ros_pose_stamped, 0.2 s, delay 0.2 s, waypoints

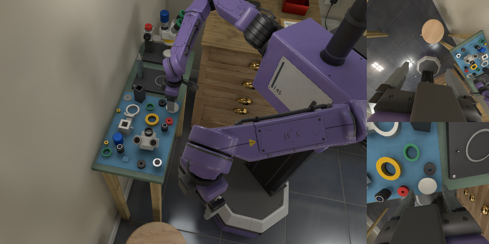R 343 -362 58, 0 0 -100, -68 -73 0, 70. L 576 113 405, 0 0 -100, 0 -100 0, 94. Camera 749 259 1012, -34 -44 -83, -85 53 6
right_pose: {position: {x: 0.3425, y: -0.3622, z: 0.0576}, orientation: {x: 0.931, y: -0.366, z: -0.001, w: 0.000}}
right_gripper: {position: 0.0700}
left_pose: {position: {x: 0.5761, y: 0.1131, z: 0.4048}, orientation: {x: -1.000, y: 0.000, z: 0.000, w: 0.000}}
left_gripper: {position: 0.0940}

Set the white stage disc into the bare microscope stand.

right_pose: {position: {x: 0.3428, y: -0.3607, z: 0.0397}, orientation: {x: 0.931, y: -0.365, z: 0.000, w: 0.000}}
left_pose: {position: {x: 0.5759, y: 0.1131, z: 0.4049}, orientation: {x: -1.000, y: -0.007, z: 0.000, w: 0.000}}
